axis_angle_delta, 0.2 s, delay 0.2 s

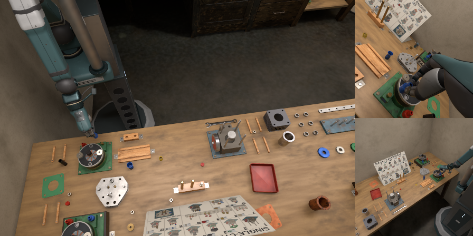R 34 453 151, 0 9 -100, -2 100 9, 1, tips 15 35 124, 16 56 125, 6 45 63. Base. Camera -208 961 1014, -14 -47 -87, -95 30 -1

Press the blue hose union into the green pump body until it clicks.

position: -0.3 0.5 -3.9; rotation: -0.62 0.54 -0.57 1.4; gripper: 0.0; thumb: 0.1 0.7 -0.3; index: 0.1 -0.7 -0.3; middle: 0.0 0.0 0.0
base: 0.0 0.0 0.0
